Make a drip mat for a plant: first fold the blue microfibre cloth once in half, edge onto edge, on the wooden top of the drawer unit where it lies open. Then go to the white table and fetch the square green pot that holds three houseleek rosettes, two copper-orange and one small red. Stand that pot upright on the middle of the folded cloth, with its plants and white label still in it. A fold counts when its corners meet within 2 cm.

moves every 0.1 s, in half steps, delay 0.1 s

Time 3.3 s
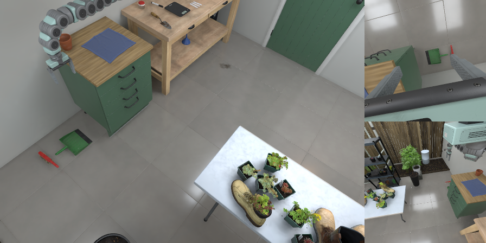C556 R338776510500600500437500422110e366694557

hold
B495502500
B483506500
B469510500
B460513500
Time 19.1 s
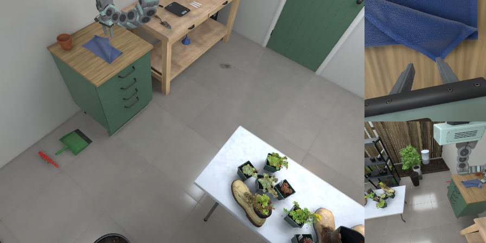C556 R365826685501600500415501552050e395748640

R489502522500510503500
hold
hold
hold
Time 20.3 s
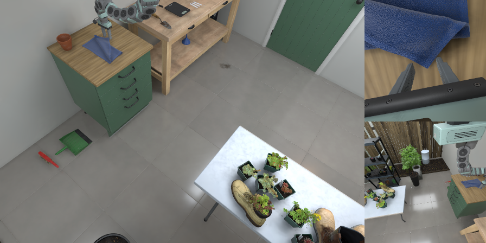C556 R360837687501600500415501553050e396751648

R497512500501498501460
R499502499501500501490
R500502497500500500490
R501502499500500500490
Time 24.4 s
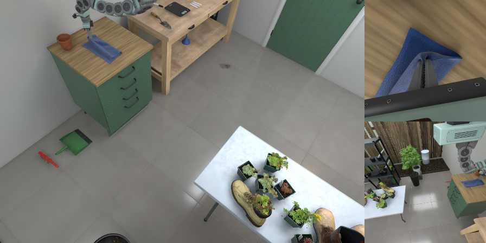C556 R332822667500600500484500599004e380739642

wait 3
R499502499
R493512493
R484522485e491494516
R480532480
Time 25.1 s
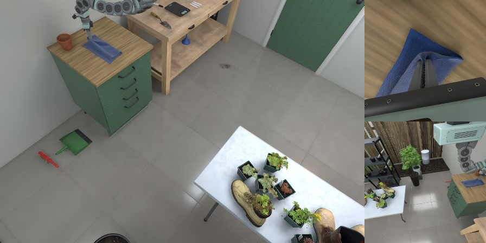C556 R331824665501600500484500599004e379738644

R479538481
R484536485
R485528490500500503522
R493516493
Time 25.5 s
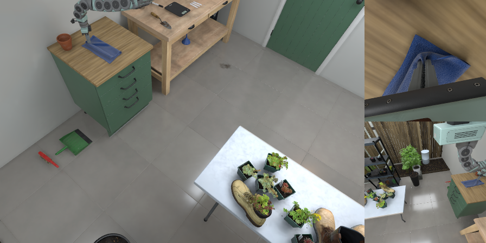C556 R327832662501600500484500599004e376738647

hold
hold
hold
hold
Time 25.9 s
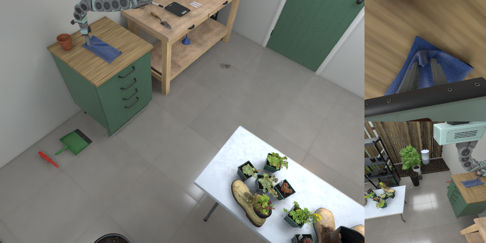C556 R327832662500600500484500599026e376738647

R501498501500500500524
R503480505
R508462509500498500500e511492494
R519446506500486500500e520488480
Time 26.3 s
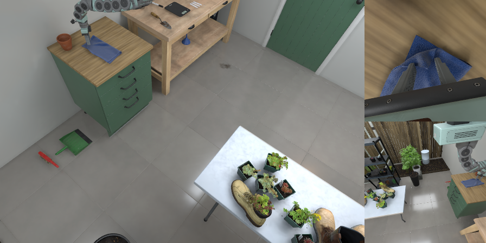C556 R327828663499600500483500599050e377737646

R537442495500472497500e529486459
R544444483499458499500e529484440
R550454477499446499500e524484428
R552462474500444497500e518486417
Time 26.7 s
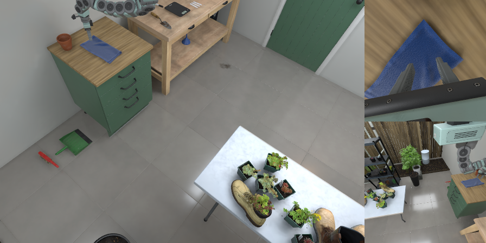C556 R336817661499600500457500590050e383734634

R551466476501446499500
R551466473503446497500
R554464473501444496500
R554466473501444496500
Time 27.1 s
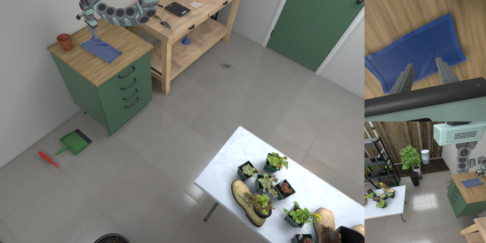C556 R346809655499600499426500567050e385732616

R551466476500444497500
R541470478500452497500
R527476484501464499500
R515486492503478497500
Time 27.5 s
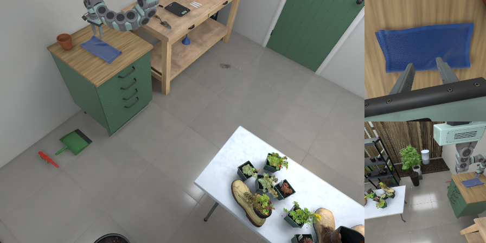C556 R355803651499600499408499539050e387730607

R507494495
Re500542506
hold
hold
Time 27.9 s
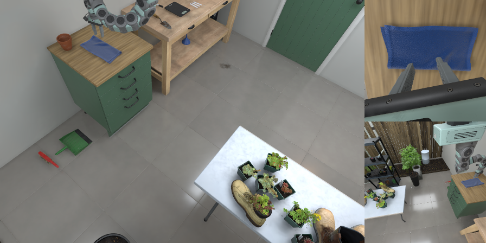C556 R356802651500600501407500536050e387735607

hold
hold
R503502497500498500492
R509512484500494500500
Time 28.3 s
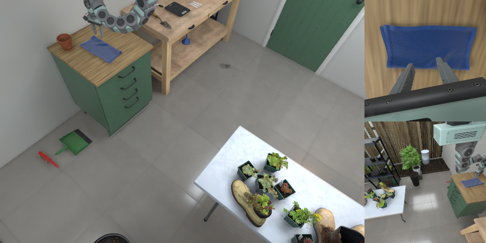C556 R356802651500600500406500535050e387735607

R515526465500486500500
R526544440500476500500
R533558420500468500500
R541566408500464500500
